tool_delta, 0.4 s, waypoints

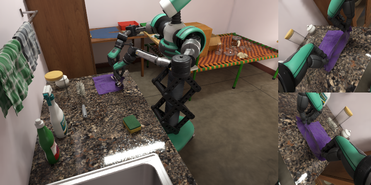R -183 601 1204, -1 100 -1, -65 -2 -76, 0, tips 15 40 124, 22 49 125, 4 48 126, -13 47 122, -28 48 109. L -135 602 1056, -1 100 0, 98 1 -19, 0, tips 18 -44 124, 22 -54 127, 5 -43 124, -13 -47 122, -28 -49 109. Base. Camera 826, -1 57 82, 100 1 0

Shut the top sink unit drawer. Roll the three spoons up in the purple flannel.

R496507499500500500501t506538478i496478488m501488493r500501500l500500500 L496493499500500500501t502465479i497525488m501506496r500500500l500499500 B500500500
